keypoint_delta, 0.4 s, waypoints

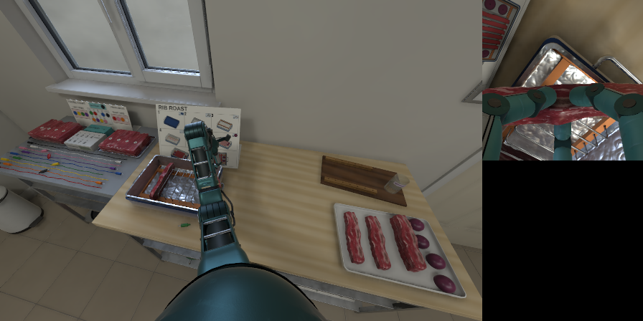R -133 572 505, 1 100 0, -6 0 -100, 21, tips 0 -16 151, 15 8 151, -21 12 153. Base. Head 0 47. Camera 699, 0 73 68, 100 0 0

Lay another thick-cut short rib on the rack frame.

R468481491488500484482499517t499510495i486496493m522487488 B500500500
